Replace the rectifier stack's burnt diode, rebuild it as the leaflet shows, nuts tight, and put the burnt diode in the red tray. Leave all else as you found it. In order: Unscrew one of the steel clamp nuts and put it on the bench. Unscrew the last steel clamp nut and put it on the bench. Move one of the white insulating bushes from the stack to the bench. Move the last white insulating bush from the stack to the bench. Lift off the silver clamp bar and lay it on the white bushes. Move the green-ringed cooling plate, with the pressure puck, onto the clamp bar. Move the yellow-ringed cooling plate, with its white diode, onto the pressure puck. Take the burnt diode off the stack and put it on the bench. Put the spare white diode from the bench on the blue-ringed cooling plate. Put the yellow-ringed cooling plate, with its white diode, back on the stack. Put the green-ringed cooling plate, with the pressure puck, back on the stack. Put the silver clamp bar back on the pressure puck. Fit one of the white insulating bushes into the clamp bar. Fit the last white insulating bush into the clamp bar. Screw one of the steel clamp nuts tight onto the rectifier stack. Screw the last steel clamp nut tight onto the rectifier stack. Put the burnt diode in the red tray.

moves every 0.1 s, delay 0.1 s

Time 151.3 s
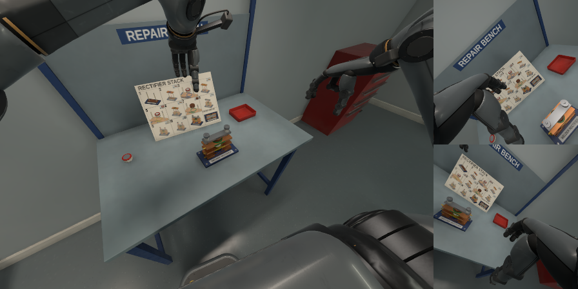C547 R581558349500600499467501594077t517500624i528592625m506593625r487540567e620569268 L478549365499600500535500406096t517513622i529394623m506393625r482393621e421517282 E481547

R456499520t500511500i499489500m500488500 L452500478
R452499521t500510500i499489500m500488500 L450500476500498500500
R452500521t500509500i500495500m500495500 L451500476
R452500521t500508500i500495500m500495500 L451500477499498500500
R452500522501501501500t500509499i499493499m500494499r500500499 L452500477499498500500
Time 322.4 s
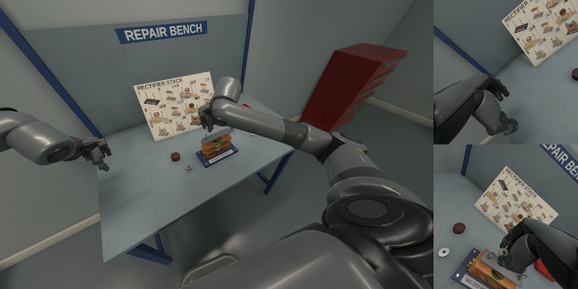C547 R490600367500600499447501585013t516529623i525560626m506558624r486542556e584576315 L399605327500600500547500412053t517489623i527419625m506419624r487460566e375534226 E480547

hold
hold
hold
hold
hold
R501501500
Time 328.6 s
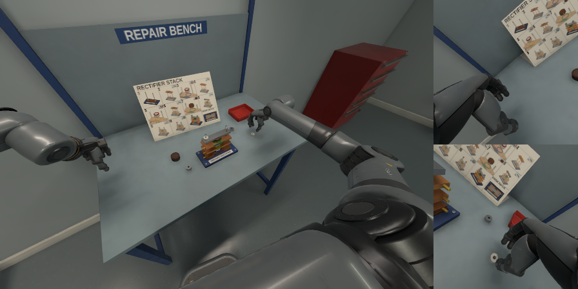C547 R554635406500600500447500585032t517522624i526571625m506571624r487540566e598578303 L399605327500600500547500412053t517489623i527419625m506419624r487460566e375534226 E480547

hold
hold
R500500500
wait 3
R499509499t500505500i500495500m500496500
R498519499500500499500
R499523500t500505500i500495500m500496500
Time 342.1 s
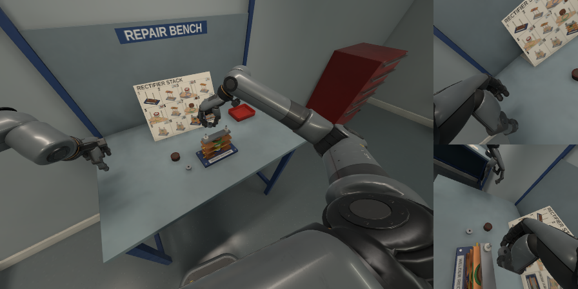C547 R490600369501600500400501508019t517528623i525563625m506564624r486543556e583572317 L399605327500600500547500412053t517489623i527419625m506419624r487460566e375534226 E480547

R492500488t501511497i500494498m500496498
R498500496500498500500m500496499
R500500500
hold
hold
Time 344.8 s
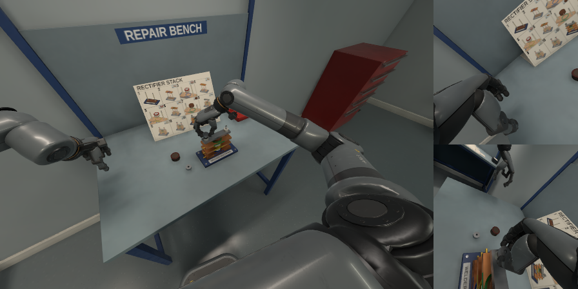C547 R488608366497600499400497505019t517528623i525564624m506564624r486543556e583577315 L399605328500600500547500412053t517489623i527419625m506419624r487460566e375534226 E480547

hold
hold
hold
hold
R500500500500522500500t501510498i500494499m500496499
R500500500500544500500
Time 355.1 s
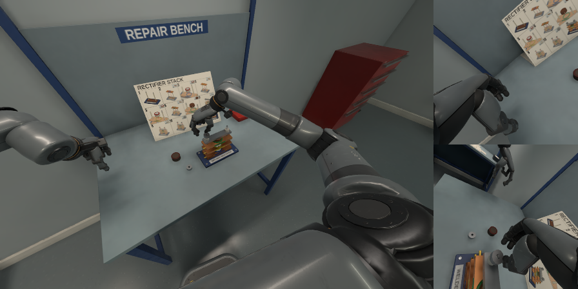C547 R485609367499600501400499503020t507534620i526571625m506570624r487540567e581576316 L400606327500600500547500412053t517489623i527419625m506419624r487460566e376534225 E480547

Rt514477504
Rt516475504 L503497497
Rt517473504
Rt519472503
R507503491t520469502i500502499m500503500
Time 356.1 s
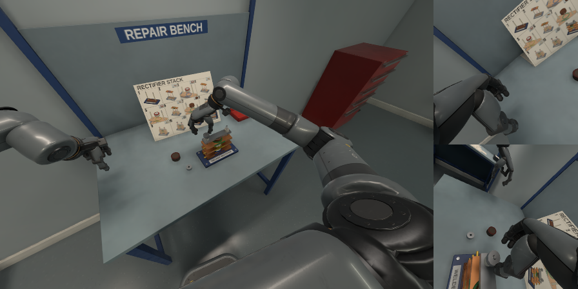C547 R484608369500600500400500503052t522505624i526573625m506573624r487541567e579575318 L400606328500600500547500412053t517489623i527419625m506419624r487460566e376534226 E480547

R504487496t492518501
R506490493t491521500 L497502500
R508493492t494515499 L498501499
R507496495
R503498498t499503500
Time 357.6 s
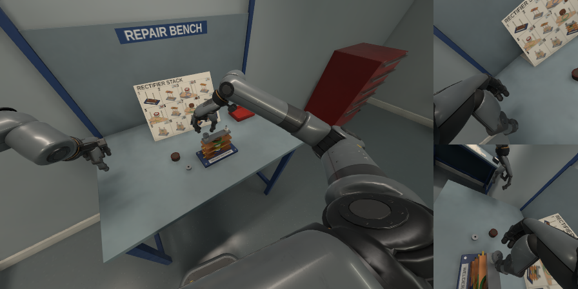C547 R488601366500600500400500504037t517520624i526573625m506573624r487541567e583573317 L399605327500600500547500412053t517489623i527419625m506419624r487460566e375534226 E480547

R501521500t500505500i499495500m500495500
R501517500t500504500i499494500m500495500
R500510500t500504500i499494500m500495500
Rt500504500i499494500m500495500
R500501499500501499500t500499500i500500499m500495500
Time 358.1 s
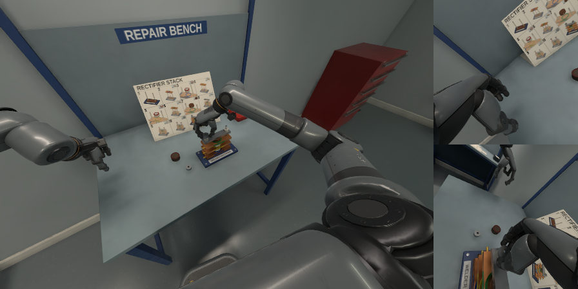C547 R488610366500600500400500504023t517526624i525566625m506565625r487541567e583576316 L399605327500600500547500412053t517489623i527419625m506419624r487460566e375534226 E480547

R500501500t500502500i500497499m500499500
R500501500500500500500t501517495i499490497m500494497r500500499
Rt503531489i499483495m500488494r500500497
R501500500m500488494
Rt504529489i499484495m500488495r500500497
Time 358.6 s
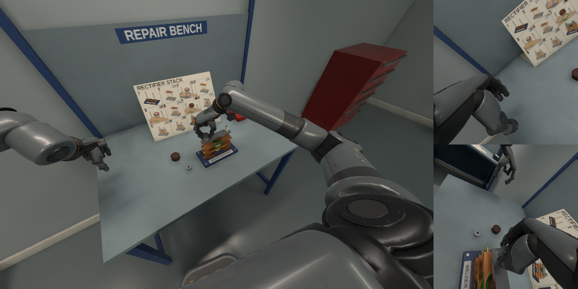C547 R488610366500600500400500505018t516528623i525563625m506562624r487541565e583576316 L399605327500600500547500412053t517489623i527419625m506419624r487460566e375534226 E480547

Rr500500497
Rr500500497
Rr500500497
hold
R500500500500502500500m500487494r500501497
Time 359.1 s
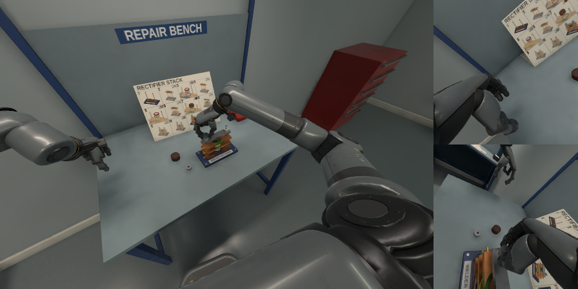C547 R488610366500600500400500504018t516529623i525564625m506563624r487541560e583576316 L399605327500600500547500412053t517489623i527419625m506419624r487460566e375534226 E480547

R499500500500512500500
R499500500500522500500
R499500500500528500500t506530488i499483494r500501499
R499500501500529500500t508534486i498481493m500485493r500501499
R499500501500529500500t510537483i498479492m500483492r500501499
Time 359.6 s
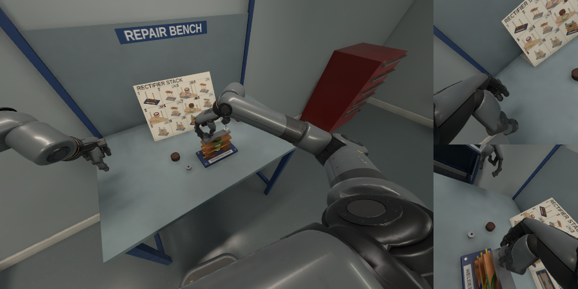C547 R488610366500600500405500531018t513529623i525563625m506563624r487542557e586577314 L399605327500600500547500412053t517489623i527419625m506419624r487460566e375534226 E480547

R499500500500529500500t512539481i498479491m500482491
R499500500500529500500
R499500500500527500500t516539482
R500500500500520500500
R499499499500512500500t518539482m500485493
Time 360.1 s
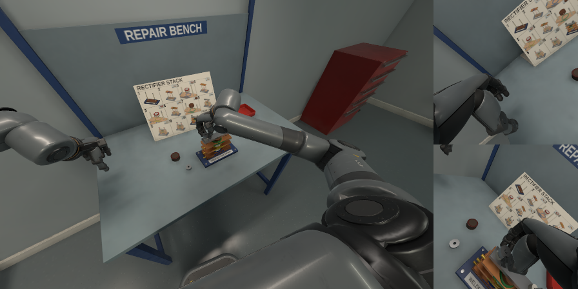C547 R488610366500600500435500576015t508530622i525562625m506560623r486543556e585582312 L399605327500600500547500412053t517489623i527419625m506419624r487460566e375534226 E480547

R499499499500507499500
R500500499500499500500t521539481i498479491
Ri498477490m500491495
R495499496i498475489m500495497
R492499496t514535482i498472489m500504503 L497501498
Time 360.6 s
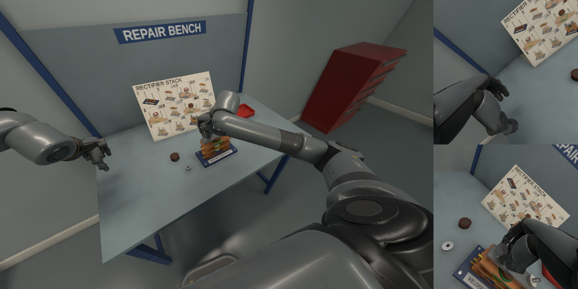C547 R489610367500600500439499579007t514533622i525565625m506548618r486543556e584582311 L399605327500600500547500412053t517489623i527419625m506419624r487460566e374534226 E480547

L496501498
Rt511527489i498478492m500503502
R492500496t504510497i499493498m500499499
Rt500500499i500501500m500498498
Rt501500500i500502500m500499498
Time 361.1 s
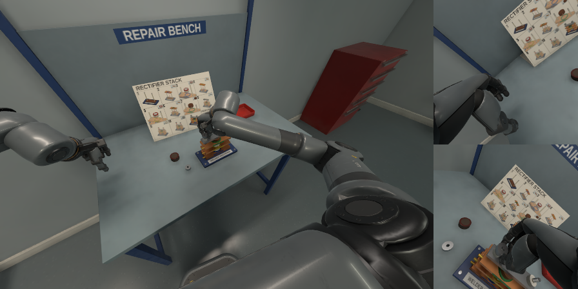C547 R488610367500600501439499580010t513531622i525565625m506550619r486543556e584582311 L399605327500600500547500412053t517489623i527419625m506419624r487460566e374534225 E480547

R493499496t502500500i500503500m500501499
R494498495t502500500i500503500m500502500 L499500500
R495497495t503497500i501505500m500510502r500499502
Rt505490500i501508499m500521504r500499505
R493495496t505490501i500505500m500526506r500498506
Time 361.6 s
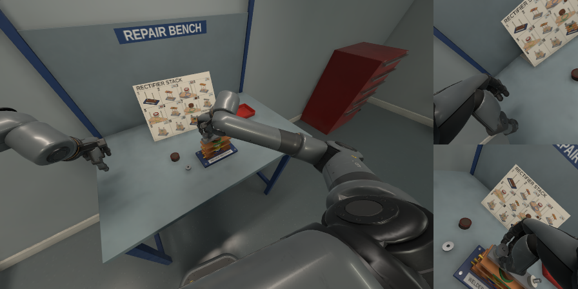C547 R489610367500600500440500580016t513528623i526569625m506552618r486542557e584582311 L399605327500600500547500412053t517489623i527419625m506419624r487460566e374534225 E480547

R493491496t502494501i500501500m500524505r500498506
R495487497t500499501i500499500m500506502r500499505
R498485498m500497500 L502500501
R499486498m500494500r500500502 L503500501
R499491498
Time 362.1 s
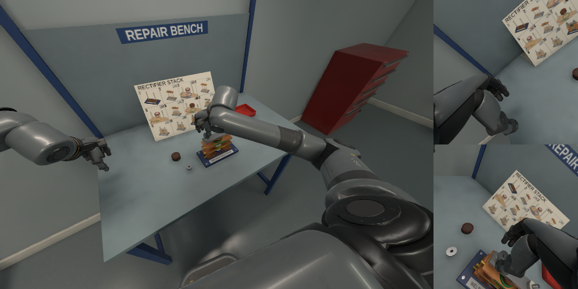C547 R487605366500600500439500579039t517520624i526573625m506576625r487540566e583581313 L399605327500600500547500412053t517489623i527419625m506419624r487460566e375534226 E480547

L500499500
R499500500 L499499500
hold
hold
R499500499 L499500499
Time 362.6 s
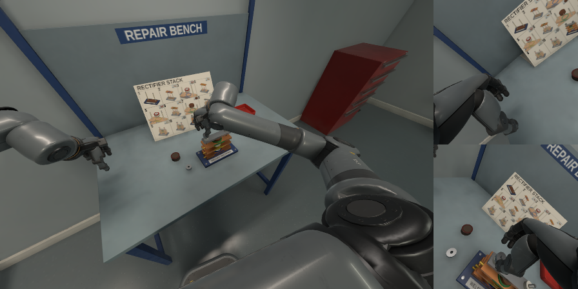C547 R486603365500600500439500579037t517520624i526573625m506573625r487540566e583580314 L399605328500600500547500412053t517489623i527419625m506419624r487460566e375534226 E480547

R499500499
hold
R500500500500499500500t500503500i500497500m500497500
R501503501500494500500t500505500i499495500m500495500
R502505501500488500500t500505500i499495500m500495500
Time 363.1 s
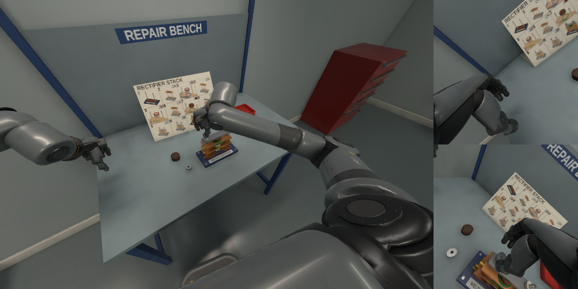C547 R486603365500600500438500578034t517521624i526571625m506572625r487540566e583580314 L399605327500600500547500412053t517489623i527419625m506419624r487460566e375534226 E480547

R502506501500485500500t500505500i499494500m500495500
R502506501500484500500t500505500i499494500m500495500
R502506500500484500500t500505500i499494500m500495500
R502506500500484500500t500505500i499494500m500495500
R502507501500484500500t500505500i499494500m500495500
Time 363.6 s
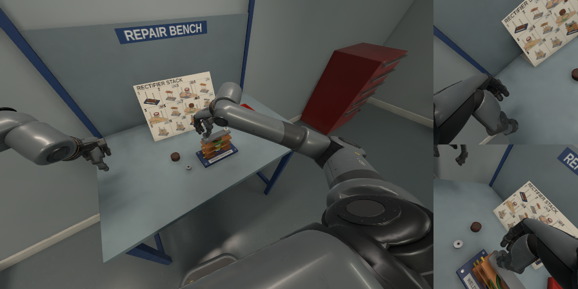C547 R487606365500600500418500557017t517529624i525562625m506563625r487540566e586579313 L399605327500600500547500412053t517489623i527419625m506419624r487460566e375534226 E480547

R502507501500484500500t500505500i499494500m500494500
R502510502500485500500t499506500i499494500m500499500
R502512503499487500500t499506499i500499499
R502512502499492499500t498507499m500500499
Rt498507499
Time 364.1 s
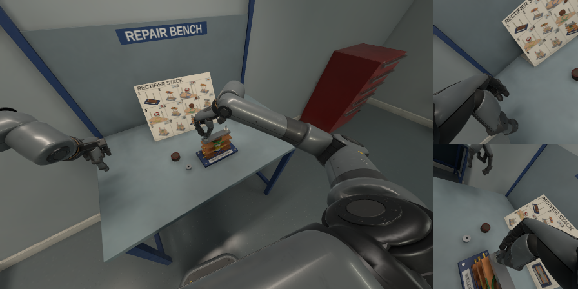C547 R487607366499600501406499535010t519532624i524556625m506561625r487540566e586577315 L399605328500600501547500412053t517489623i527419625m506419624r487460566e375534227 E480547

hold
Rt497507499
Rt497507499
Rt497503499
Rt498509497i500497499m500495498r500500499
Rt499510497r500500498
Rt498509497
Rt499510497i500497499r500501498
Rt499512496i500496499m500494498
hold
Rt499514495i500495498m500493497r500500499
hold
Rt499516495i500495498m500492497r500500499
R500512503t499517494i500494498r500500499
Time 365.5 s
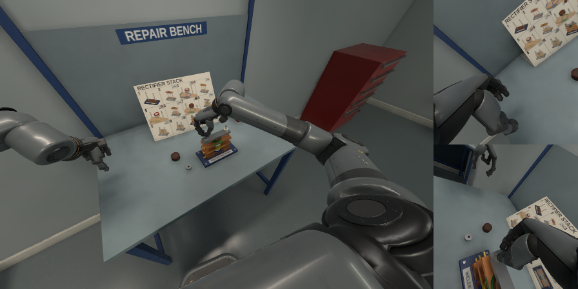C547 R487607366500600501406500533009t519535624i524557624m506563625r487541562e585577315 L399605328500600500547500412053t517489623i527419625m506419624r487460566e375534227 E480547

R500511503
R500506503t499510496i500499499m500496498r500500501
R500500503t498496499i501509500m500504499r500500503
R500495503t498487500i501515501m500510500r500499504
R500491502t498485500i501515501m500510500
R500492499
Rt500495500i500503500m500502500r500500501
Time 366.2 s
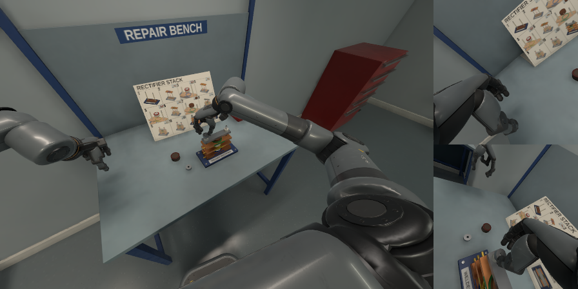C547 R488605366500600500406500533029t517525624i526570625m506571625r487540566e586576314 L399605327500600500547500412053t517489623i527419625m506419624r487460566e375534225 E480547

Rt500499500
R500500501
hold
hold
hold
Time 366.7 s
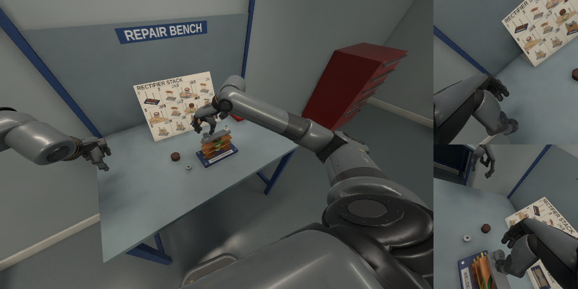C547 R488604366500600500406500533037t517520623i526573625m506573624r487540567e585576314 L399605327500600500547500412053t517489623i527419625m506419624r487460566e375534226 E480547

hold
hold
hold
hold
R501506500t500503500i500497500m500497500
R501513500t500505500i499494500m500495500
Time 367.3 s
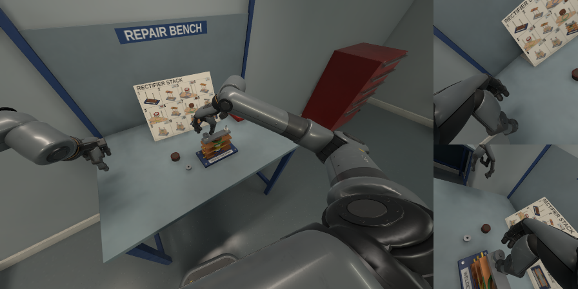C547 R488604366500600500406500533036t517521623i526573625m506573624r487540567e585576314 L399605327500600500547500412053t517489623i527419625m506419624r487460566e375534226 E480547

R501515500500501500500m500495500
R500513500t500504500i499494500m500495500
R500508500t500503500i499494500m500495500
Rt500499500i499494500m500495500
Ri500499500m500495500
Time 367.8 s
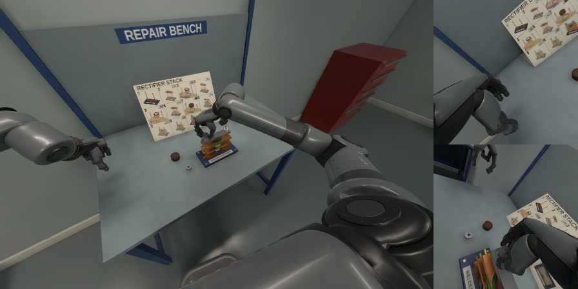C547 R488610366500600500406500534023t517525624i525564625m506564625r487540567e586578313 L399605327500600500547500412053t517489623i527419625m506419624r487460566e375534226 E480547

Rm500495500
Rt501508499i499494499m500497499
Rt502521495i499487496m500492496r500500497
Rt503526492i499485495m500489494
Rt503528490i499484494m500488494r500500497
Rr500500497
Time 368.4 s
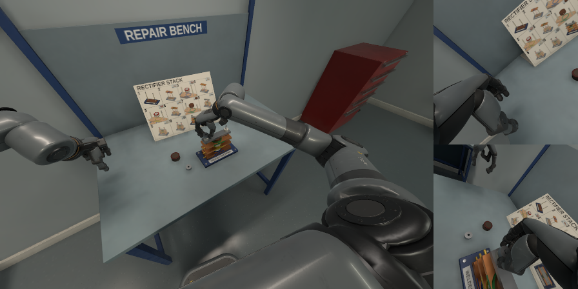C547 R488610366500600500406500534019t516527623i525562625m506561624r487540564e586578313 L399605327500600500547500412053t517489623i527419625m506419624r487460566e375534226 E480547

Rr500500497
Ri499484494r500500497
Rr500500497
hold
Rr500501498
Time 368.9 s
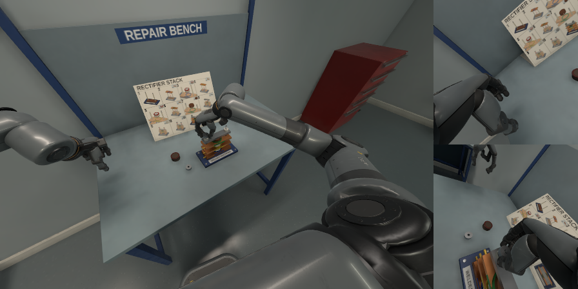C547 R488610366500600500406500534018t516527623i525563625m506561624r487540560e586578313 L399605327500600500547500412053t517489623i527419625m506419624r487460566e375534226 E480547

hold
hold
R500500499500511500500i499483494r500501498
R500500499500522500500
R500500499500523500500
R500500500500520500500t508528490m500486494r500501500
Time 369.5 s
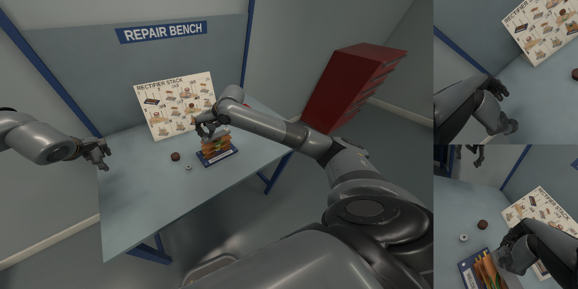C547 R488610366500600500415500552018t512528623i525562625m506562624r487542557e586579312 L399605327500600500547500412053t517489623i527419625m506419624r487460566e375534226 E480547

R500500500500517500500t511532487i499482493m500484492r500501500
R501500501500517500500t512536484i498481492m500482491
R501500501500517500500t511538483m500480490
R502500502500517500500t507536483 L501500500
R503500502500517500500
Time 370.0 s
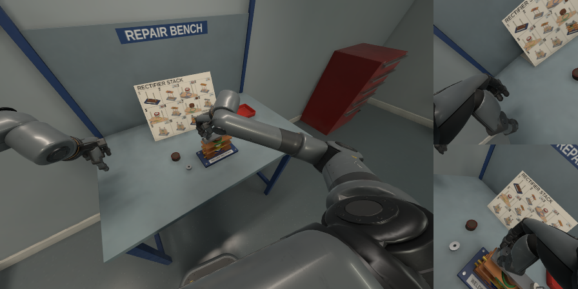C547 R487610366499600500435500576016t516528623i525558624m506564625r486543556e585582312 L399605328500600500547500412053t517489623i527419625m506419624r487460566e375534226 E480547

R503500502500516500500
R504500503500511499500
Rt511537484i499486494m500477489 L502500501
R501500500500500500500 L502499500
L501499500
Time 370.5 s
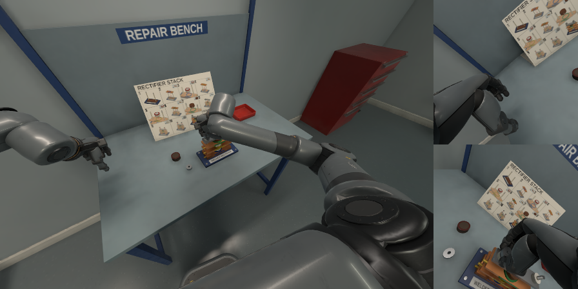C547 R487610366500600500449500586016t513528622i524557624m506565625r486543556e583584312 L399606328500600500547500412053t517489623i527419625m506419624r487460566e375534226 E480547

R502500501
hold
Rt513537483
R502500501t512534486i499488494m500479490
Rt505516496i500494498m500490497
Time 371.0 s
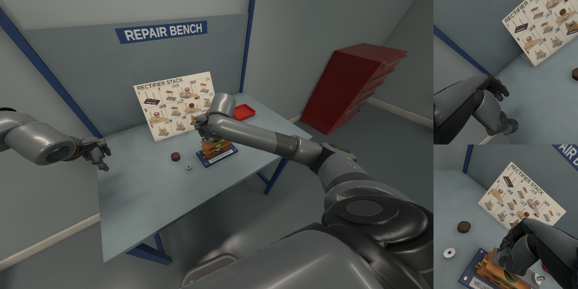C547 R487610365499600500448499585016t513528623i524557624m506565625r486543556e583584312 L399605327500600500547500412053t517489623i527419625m506419624r487460566e375534226 E480547

R502501501t499500500i500501500m500500501
Rt500499500m500501500
R502501500t500499500i500501500m500501500
R501500500t501499500i500502500m500502499
R501499500t500497499i500503499m500503499
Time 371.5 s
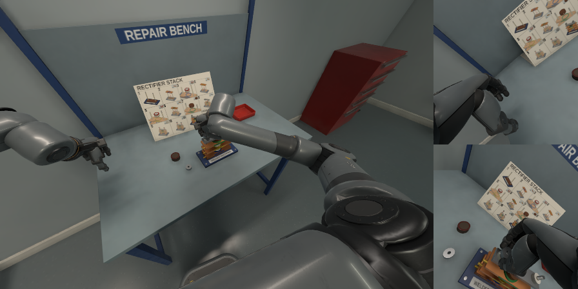C547 R487610365499600500448499586022t512526623i525559624m506567626r486543556e582584312 L399605327500600500547500412053t517489623i527419625m506419624r487460566e375534226 E480547

Rt503492500i501513500m500509499r500498504
R501498500t503494500i501515500m500506499r500499505 L500500499
R500491500t503497501i501511501m500502500r500499505
R499483499t502501501i500503501r500499506
R498481498500498500500i500499500
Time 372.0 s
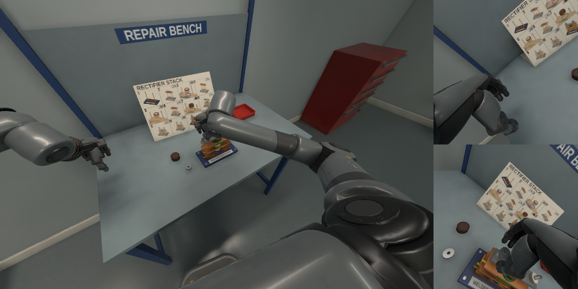C547 R487607366499600500448500586039t516519623i526575624m506574624r487541562e582584312 L399605327500600500547500412053t517489623i527419625m506419624r487460566e375534226 E480547

R495486495500497500500i500498500r500499504
R489492490500494500500
R482497483500490500500r500500501
R475499477500487500500
R471500474500485499500
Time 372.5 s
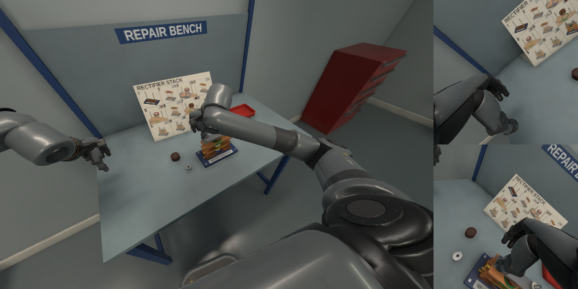C547 R481602360499600500439500579036t516521624i526573625m506573625r487540567e579582315 L399605327500600500547500412053t517489623i527419625m506419624r487460566e375534226 E480547

R472503475500484499500
R476507478500485500500
R482513483500489500500
R487520487500493500500
R493530493 L501499501
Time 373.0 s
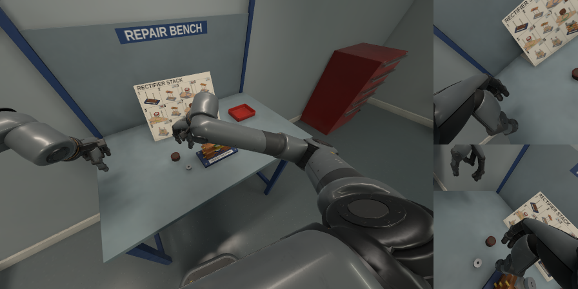C547 R468606348501600500421500562036t516521624i526573625m506573625r487540567e573584317 L399605327500600500547500412053t517489623i527419625m506419624r487460566e375534226 E480547

R497540497
R499545499
R500546500
R500540500e503511491
R499530499 L500500499
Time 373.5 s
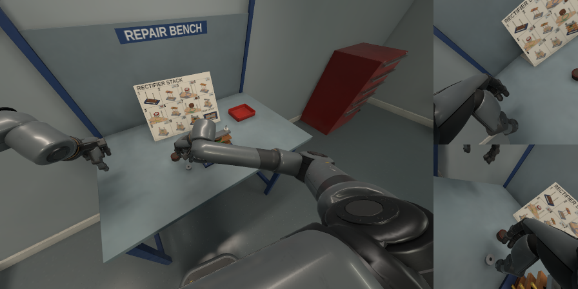C547 R467628347501600500420501560036t516521624i526573625m506573625r487540567e573592311 L399605327500600500547500412053t517489623i527419625m506419624r487460566e375534226 E480547

R500517500
R500507500
L500500500
hold
hold
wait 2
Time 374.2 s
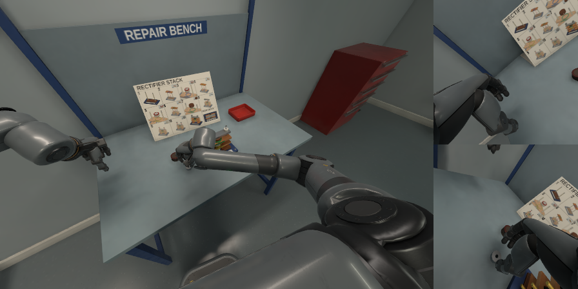C547 R467634347500600500420500561036t516521624i526573625m506573625r487540567e573594310 L399605327500600500547500412053t517489623i527419625m506419624r487460566e375534226 E480547

R500509499500499500500t500504500i500496500m500496500
R500518499t500505500i500495500m500495500
R500521500t500505500i500495500m500495500
R500519500500500501500t500505500i500495500m500495500
R500512500t500504500i500495500m500495500
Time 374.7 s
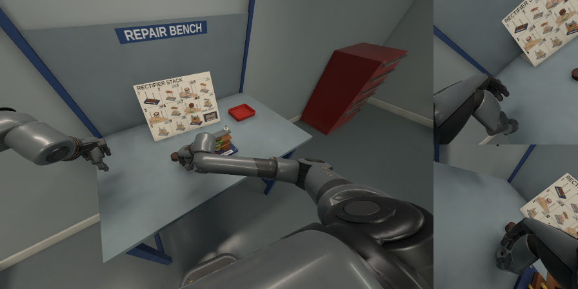C547 R467641347500600500420500560026t517526624i525568625m506568625r487540567e573596308 L399605327500600500547500412053t517489623i527419625m506419624r487460566e375534226 E480547

Rt500499500i500495500m500495500
Ri500500499m500495500
Rt501504499i500498499m500499499
Rt501512498i500496499m500498499r500500498
Rt501515497i500494499m500497498r500500497
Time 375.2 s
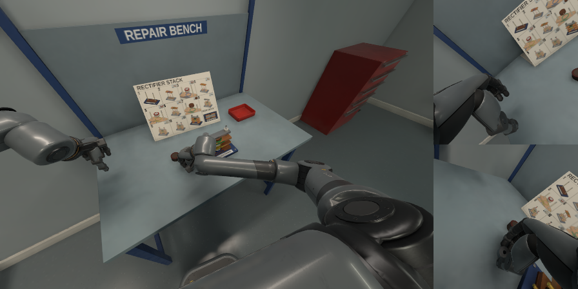C547 R466643347500600500420500560022t517526624i525565624m506563625r487540567e573597307 L399605327500600500547500412053t517489623i527419625m506419624r487460566e375534226 E480547

Rt501512497r500500497
Ri499493498m500495498r500500497
R500499500r500500497
R500497500r500500497
R500493500
